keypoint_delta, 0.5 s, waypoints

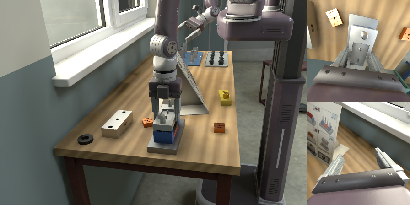R 137 271 1462, -81 44 -39, -54 -30 79, 94. L 20 390 753, 0 100 0, 97 0 -24, 58. Base. Camera 471, -2 41 91, 100 6 0

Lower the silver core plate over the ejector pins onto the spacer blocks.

R500500500500500500500500500 L500506501490499501510499496 B500500500
